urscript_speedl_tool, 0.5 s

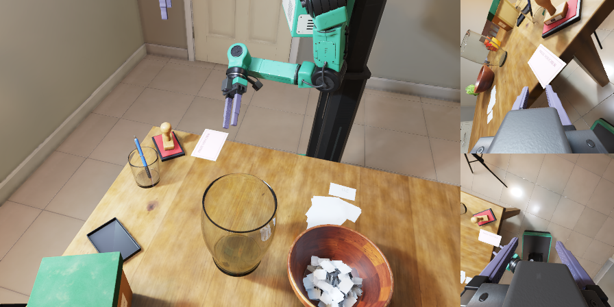R -185 399 1043, 0 100 0, 0 0 100, 80. L 8 663 830, -13 55 -83, -53 67 52, 36. Camera 1455, 1 69 72, 100 -1 0

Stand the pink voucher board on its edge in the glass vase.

speedl(in_tool([0.000, 0.000, 0.000, 0.00, 0.00, 0.00]), a=5) # right
rq_move(0) # right
speedl(in_tool([-0.004, 0.023, 0.001, 0.27, 0.40, 0.50]), a=5) # left
rq_move(142) # left
